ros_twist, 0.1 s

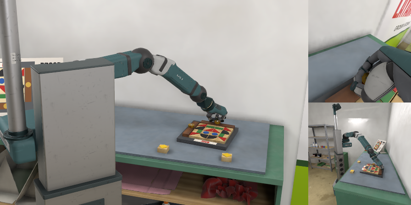R 185 -786 43, 39 -18 -90, -39 -92 1, 0, tips 21 42 106, 20 51 108, 7 45 63. Base. Camera -1351 439 821, 82 -47 -33, -50 -87 2

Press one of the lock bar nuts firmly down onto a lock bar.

twist: {linear: {x: 0.005, y: 0.000, z: -0.003}, angular: {x: -0.10, y: -0.24, z: -0.24}}
gripper: {position: 0.000}
thumb: {thumb_x: 0.008, thumb_y: 0.012, thumb_z: -0.006}
index: {index_x: 0.000, index_y: 0.000, index_z: 0.000}
middle: {middle_x: 0.000, middle_y: 0.000, middle_z: 0.000}
cmd_vel: {linear: {x: 0.000, y: 0.000}, angular: {z: 0.00}}
